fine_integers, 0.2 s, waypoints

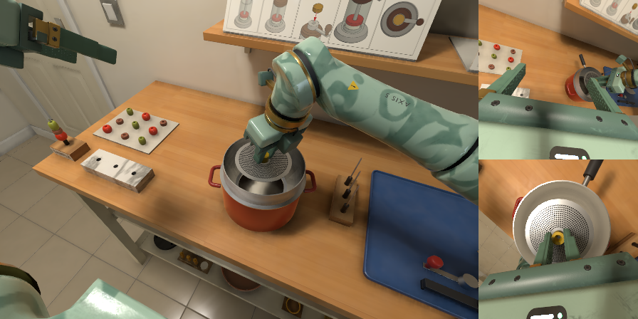R 463 120 1049, 14 24 -96, 84 -54 -1, 20. L 371 403 1245, 77 -22 -60, -11 -97 21, 110. Base. Camera 132 33 1393, 63 27 -73, 40 -92 0
46307,11973,104892,-26088,-14280,-3636,1976,37105,40343,124475,26176,-183,12581,11000,0,0,0

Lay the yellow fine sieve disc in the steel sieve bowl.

46428,11813,102145,-26093,-14268,-3643,0,37110,40287,124488,26180,-186,12582,11000,5,0,-1
